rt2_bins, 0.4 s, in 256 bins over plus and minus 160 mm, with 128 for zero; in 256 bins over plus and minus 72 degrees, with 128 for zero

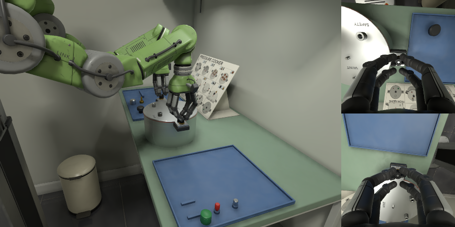R 469 -39 154, -1 0 -100, -100 -2 1, 5, tips 18 -11 147, 18 10 147, -18 10 147, -18 -11 147. L 504 230 155, 0 0 -100, 11 99 0, 5, tips 19 10 147, 18 -11 147, -18 -11 147, -18 10 147. Base. Camera 141 -639 465, 39 83 -41, 90 -43 -1

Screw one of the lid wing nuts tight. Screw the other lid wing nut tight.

0 128 128 127 128 128 134 244 128 128 128 128 128 128 128 128 128 128 128 128 128 129 126 128 128 134 244 128 128 128 128 128 128 128 128 128 128 128 128 128 128 128
